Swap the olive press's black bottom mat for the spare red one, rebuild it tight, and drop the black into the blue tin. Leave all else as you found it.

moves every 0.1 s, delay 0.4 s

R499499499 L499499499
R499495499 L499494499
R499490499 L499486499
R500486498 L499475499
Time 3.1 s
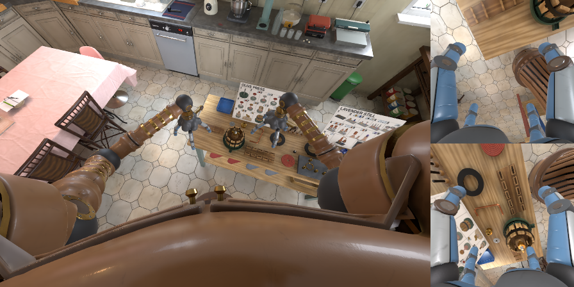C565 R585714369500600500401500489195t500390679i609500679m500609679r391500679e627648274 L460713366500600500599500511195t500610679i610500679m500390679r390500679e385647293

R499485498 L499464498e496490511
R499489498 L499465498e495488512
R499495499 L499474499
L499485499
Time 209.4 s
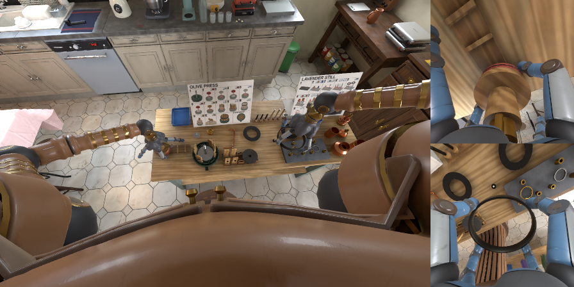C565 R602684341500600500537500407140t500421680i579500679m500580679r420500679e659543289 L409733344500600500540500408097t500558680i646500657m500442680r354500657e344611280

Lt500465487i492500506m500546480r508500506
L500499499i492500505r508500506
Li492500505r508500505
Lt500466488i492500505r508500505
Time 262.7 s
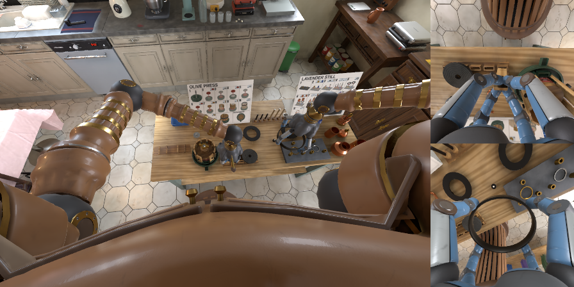C565 R601683341500600500537500407140t500421680i579500679m500580679r420500679e658543289 L516707321501600500437500422007t500513677i511503676m498486677r488496678e419605340

L462469488511499508500t499474481r538514468
L457475487512499509500t499474481i468487475m505536472
L456485486512498509500t499474481e502485503
L460497487511498508500t499474481r538515468e504493502
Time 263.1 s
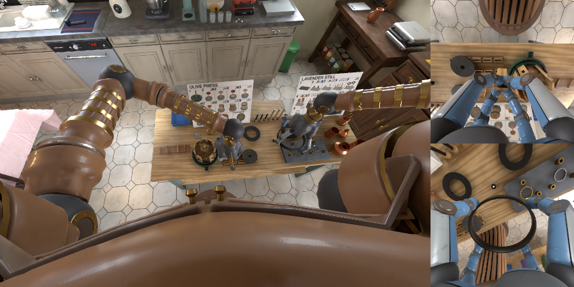C565 R601684341500600500537500407140t500421680i579500679m500580679r420500679e658543289 L510688319497600507437503422007t500513677i511503676m498486677r488496678e417593344

L473517491508499506500t498474481i468486475e507508500
L486537495504500504500t498474481r539516468e509520498
L494546498t498474481e509525496
L497545498t498474481i469485475e506524495
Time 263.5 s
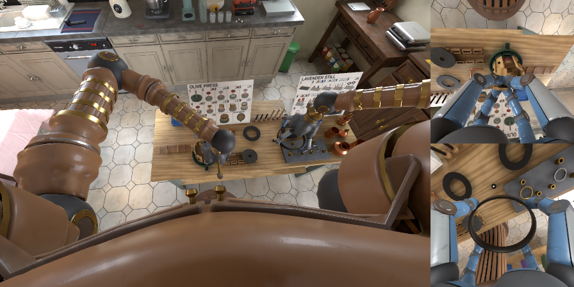C565 R601683341500600500537500407140t500421680i579500679m500580679r420500679e659543289 L492679315485596524438510422007t500513677i511503676m498486677r488496678e415584346

L498534498t498474481r539517467
L499521498t498474481i469484475
L499509498t498474481
Lt498474481r539518467
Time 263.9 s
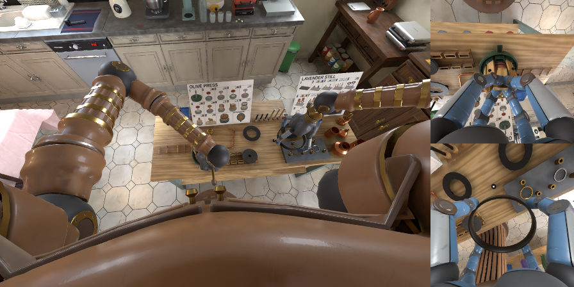C565 R601683341500600500537500407140t500421680i579500679m500580679r420500679e658543289 L487695314481594529438511422007t500513677i511503676m498486677r488497678e418591345

Lt498474481i469483475m506536472
Lt498474481r539519467
L499500499t498474481
L499503501t498474481i469482475
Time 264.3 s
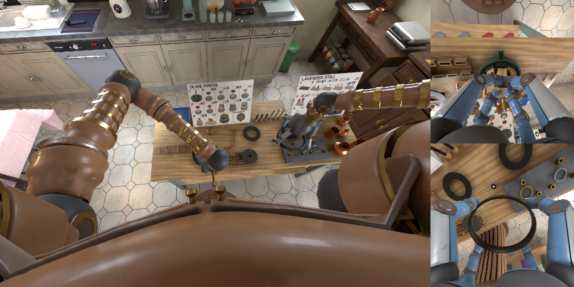C565 R601683341500600500537500407140t500421680i579500679m500580679r420500679e659543289 L486704313481594529438511422007t500513677i511503676m498486677r488497678e419597343

L498505502t498474481r539520467
L498505501t498474481
L499504500t498474481i469481475
L501502497t498474481r539521466
Rt499518498i466502496r538504494 L503501496t498474481
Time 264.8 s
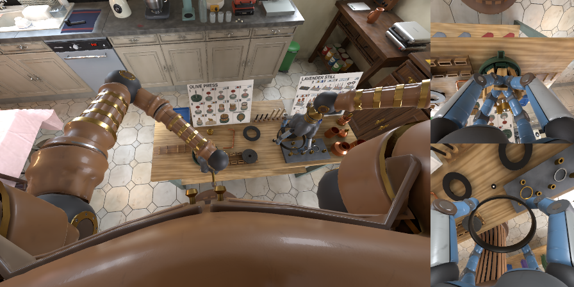C565 R601683341500600500537500407140t500421680i579500679m500580679r420500679e659543289 L486704314481594529438511422007t500513677i511503676m498486677r488497678e419598343

L504501496t497474481
L502501496500500499500t497474481i469480475m507536472
Rt499518499r536504495 L495500498499500492500t497474481e477494498
L488500501497499485500t497474481e450487494
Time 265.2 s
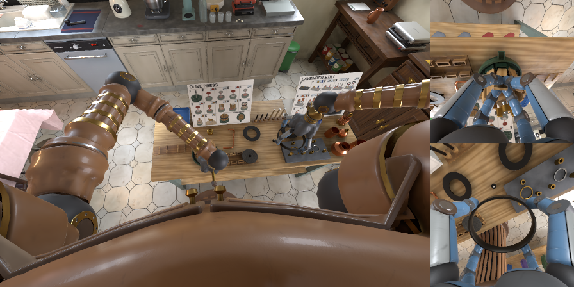C565 R601683341500600500537500407140t500421680i579500679m500580679r420500679e659543289 L487706314481594529438511422007t500513677i511503676m498486677r488497678e419599343

L487500506492499486500t497474481i469479475
L490500511487500491500t497474481
L494500514484501495500t497474481
L497501514485501497500t497474481
